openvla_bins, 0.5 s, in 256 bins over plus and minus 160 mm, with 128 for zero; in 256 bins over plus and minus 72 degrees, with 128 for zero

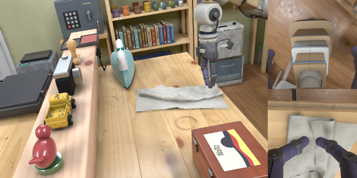R 263 -21 888, 13 92 38, 10 37 -93, 10, tips 0 -14 146, 0 13 146. L 536 -36 787, 14 87 47, -71 -24 66, 126, tips 0 75 146, 0 -74 147. Camera 474, -14 -87 -47

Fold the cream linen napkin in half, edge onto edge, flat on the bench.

130 141 135 134 129 127 30 128 126 128 128 129 128 128 128 128 128 128 128 255 128 128 128 128 128 128
